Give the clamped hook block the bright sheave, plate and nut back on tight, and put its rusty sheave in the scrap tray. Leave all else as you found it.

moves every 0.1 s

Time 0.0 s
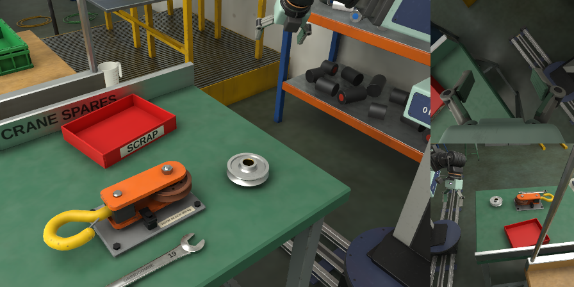C536 R541596499486583555599513506096e573556468

hold
B500505500
B500518500
B500534500
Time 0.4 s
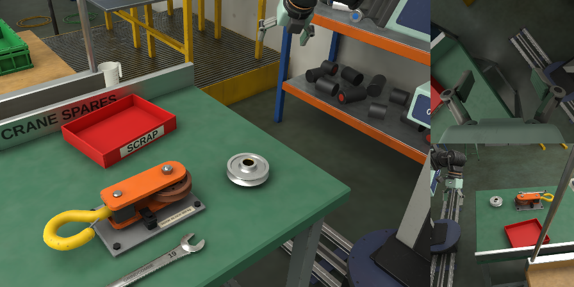C536 R543596497487583555599512506096e574556465

B500543500
B500541499
B500531499
B500514500
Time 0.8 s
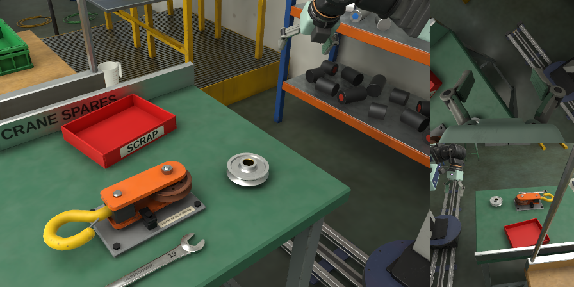C536 R554595483486582555599513505096e585556452

hold
hold
hold
hold
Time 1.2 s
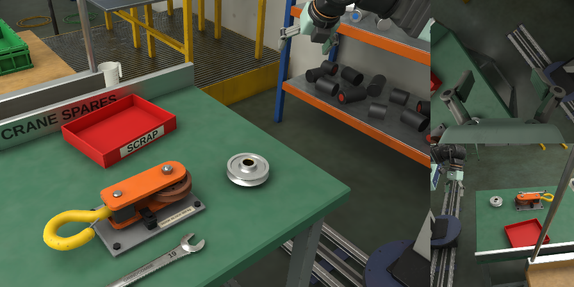C536 R553596483486583555599513505096e585556452

hold
hold
R492501494497506505474
R482501488494513510500
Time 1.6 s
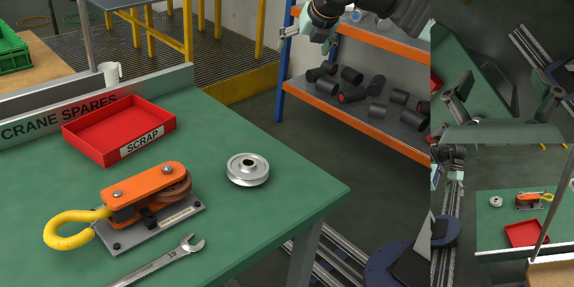C536 R552596483486583554599516502096e585556452

R468502479489524517500
R457503471484532522500
R449504465480540525500
R445504462478544526500
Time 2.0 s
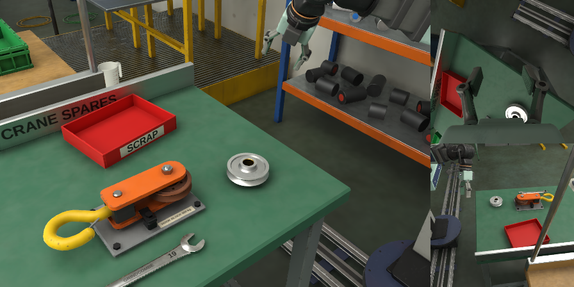C536 R538597473483588544585536461070e574554449

R447504460476548526500
R451504458475550525500
R458504457474551523500
R463504456473552521500
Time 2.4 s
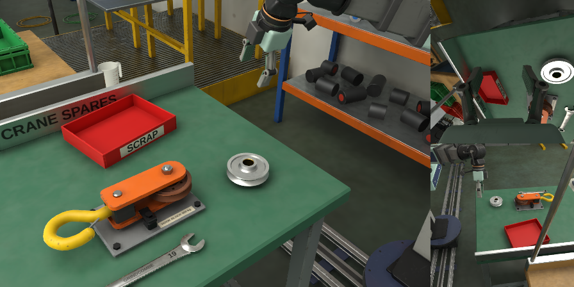C536 R522598458478593528536535414070e559552444

R468504456472553518500
R470504455471553516500
R469504456471554513500
R467504456470554511500
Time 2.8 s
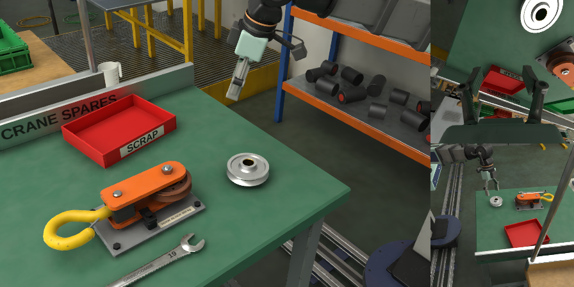C536 R511600443474596512473504404070e552551439

R464504456470554509500
R461504456469553507500
R459504457468553504500
R457503457467553502500
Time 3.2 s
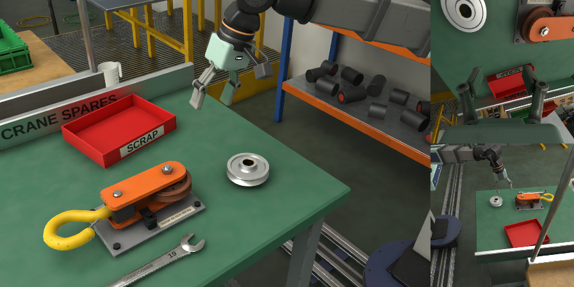C536 R498601428469595495423472443070e542552434

R456503457466553499500
R456504457466552497500
R456504457465552494500
R456503457465551492500
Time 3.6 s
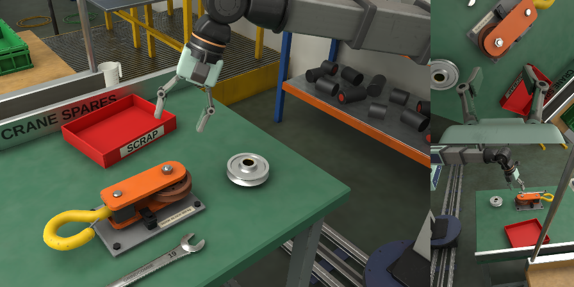C536 R483602413465591478407466511070e529555430

R457503458465549490500
R460503460467545489500
R467502467472537489500
R475501475478528491500
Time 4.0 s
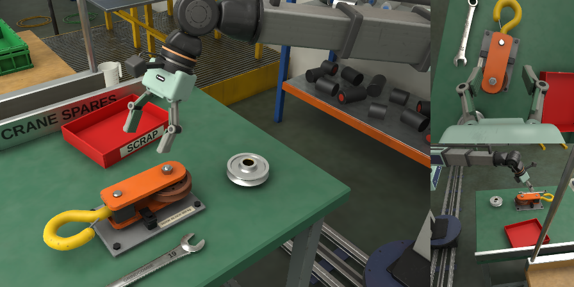C536 R470603400462585465423492563070e518558425

R485501486486517495500
hold
hold
R500500500
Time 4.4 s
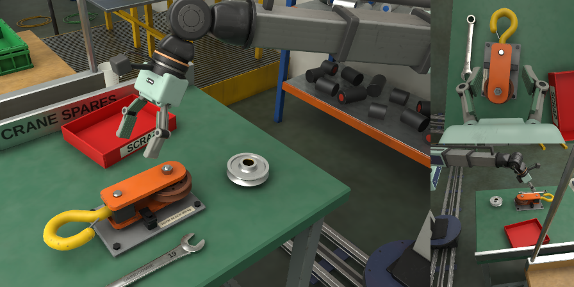C536 R468603397460583461430500572070e515559423

hold
hold
R504504502506497497464
R508508504511493494500
R511511505516490491500
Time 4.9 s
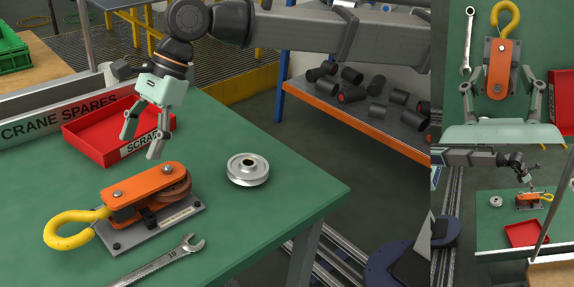C536 R469605398465587466427497568055e514559422

R512512506517489490500
R513513506517488489500
R514513507517488488500
R514513507517487487500
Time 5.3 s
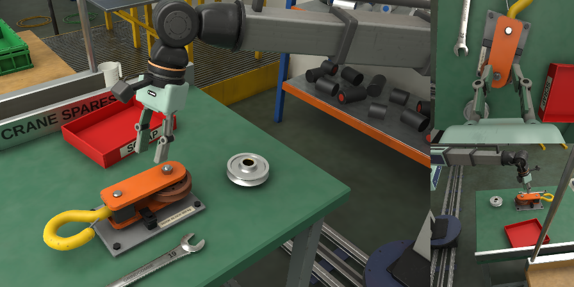C536 R474610400480596481418494556034e510558417

R513513507516487487500
R513513507515487487500
R512514506514488488500
R509515504510491491500
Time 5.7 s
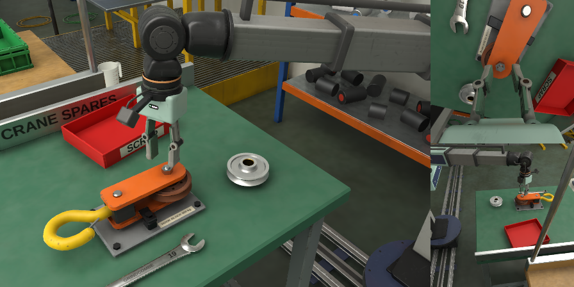C536 R478613402495600495410498544034e505560411

R505516503506495494500
R502517502503498497500
R501516501
R500511500
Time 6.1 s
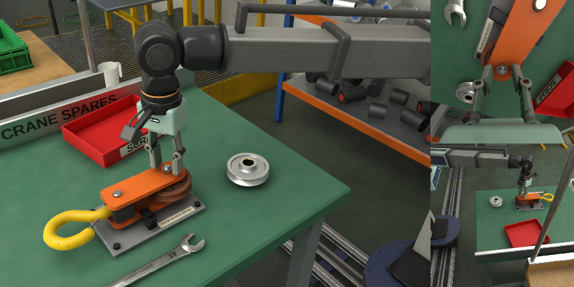C536 R479620403500600500408500540034e503565409

hold
hold
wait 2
R500501500500500500490
R500501500500499500466
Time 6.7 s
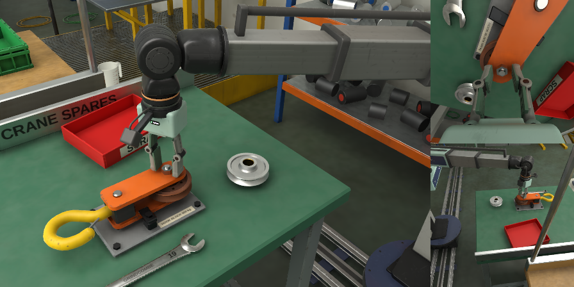C536 R479620403500600500408500540034e503566409

hold
hold
hold
R500500500500499500500
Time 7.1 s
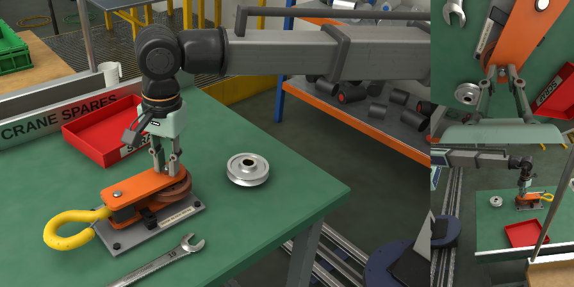C536 R479621403500600500408500539018e503566409

R500500500500494500500
R500500500500488500500
R500500500500481500500
R500500500500477500500
